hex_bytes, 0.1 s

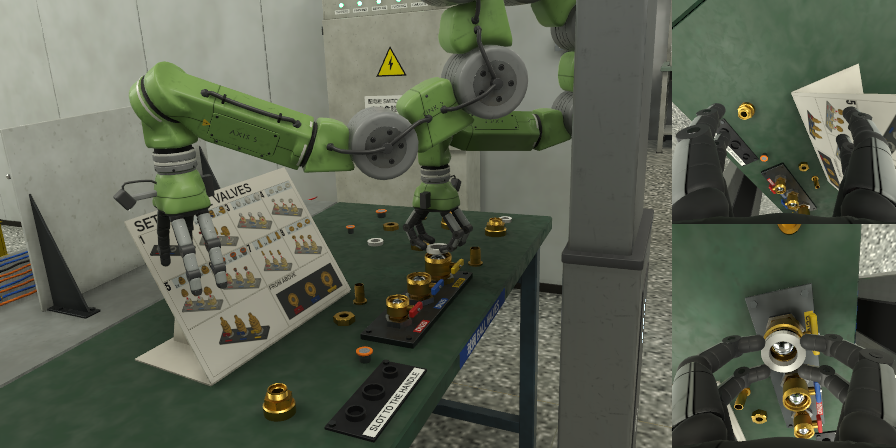R 181 450 1247, 0 100 0, 78 0 -63, 34, tips 19 -26 130, 18 24 131, -18 23 130, -18 -23 131. L -240 317 873, 0 100 0, -51 0 86, 126, tips 18 74 147, 18 -74 147, -18 -74 147, -18 74 147. Base. Camera 532, -2 29 96, 100 8 0

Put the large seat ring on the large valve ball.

7F880280E800800800DA6800800800800800800800800800800800800800800800800800800000800800800800800800800800800800800800800800800
